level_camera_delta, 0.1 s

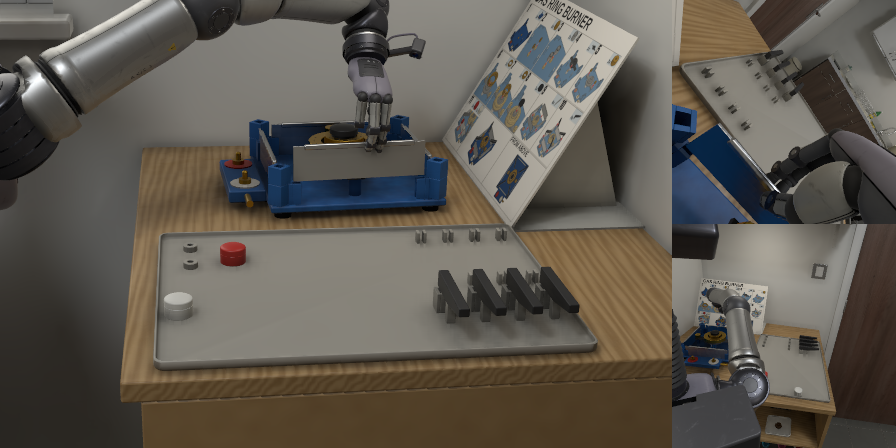R 61 445 1482, -7 99 -9, 14 -8 -99, 2, tips 12 31 104, 20 45 106, 5 46 105, -8 36 47. Base. Camera 549, 1 36 93, 100 -2 0

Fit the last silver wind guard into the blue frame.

R500503501499499500498t502512496i499494497m500496497r500500500 B500500500
